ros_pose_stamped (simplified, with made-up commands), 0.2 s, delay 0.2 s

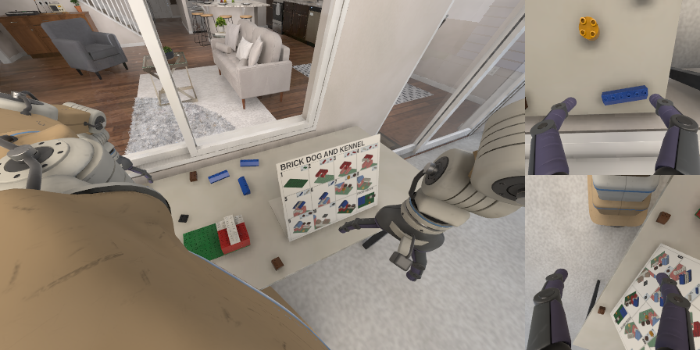R 345 -40 243, 0 0 -100, 0 100 0, 126, tips 0 -74 146, 0 74 147. L 59 749 77, 1 -1 -100, -90 43 -1, 108, tips 0 63 146, 0 -62 147. Base. Head 42 48. Camera 79 57 642, 50 44 -75, 67 -74 0
right_pose: {position: {x: 0.3446, y: -0.0395, z: 0.2434}, orientation: {x: 0.000, y: -1.000, z: 0.001, w: 0.001}}
right_gripper: {position: 0.1261}
right_thumb: {thumb_x: 0.0000, thumb_y: -0.0744, thumb_z: 0.1461}
right_index: {index_x: 0.0000, index_y: 0.0736, index_z: 0.1467}
left_pose: {position: {x: 0.0594, y: 0.7490, z: 0.0767}, orientation: {x: 0.532, y: -0.847, z: 0.007, w: 0.001}}
left_gripper: {position: 0.1080}
left_thumb: {thumb_x: 0.0000, thumb_y: 0.0628, thumb_z: 0.1464}
left_index: {index_x: 0.0000, index_y: -0.0618, index_z: 0.1465}
base: {forward: 0.0000, left: 0.0000, turn_left: 0.000}
head: {pan: 0.731, tilt: 0.839}

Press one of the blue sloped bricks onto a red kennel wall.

right_pose: {position: {x: 0.3445, y: -0.0395, z: 0.2434}, orientation: {x: 0.000, y: -1.000, z: 0.000, w: 0.001}}
left_pose: {position: {x: 0.0500, y: 0.7725, z: 0.0686}, orientation: {x: 0.587, y: -0.810, z: 0.002, w: -0.002}}
left_gripper: {position: 0.1076}
left_index: {index_x: 0.0000, index_y: -0.0622, index_z: 0.1464}
base: {forward: -0.0001, left: 0.0002, turn_left: 0.000}
head: {pan: 0.729, tilt: 0.839}
